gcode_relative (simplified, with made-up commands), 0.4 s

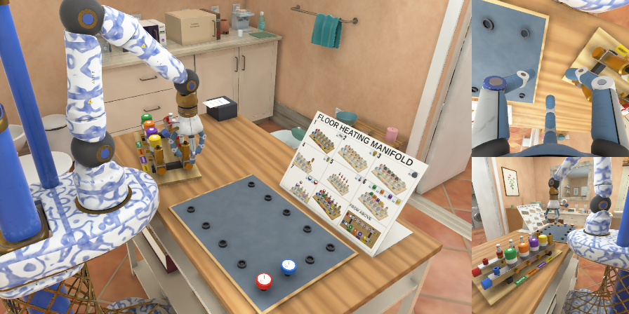R 351 14 171, 1 5 -100, 26 97 5, 56, tips 0 -36 146, 31 18 147, -31 18 146. Base. Camera -97 -944 801, 47 71 -52, 84 -54 1

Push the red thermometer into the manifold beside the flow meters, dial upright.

G91 G1 X-0.5 Y-90.2 Z-14.8 A0.5 B0.3 C-8.6 S56.2
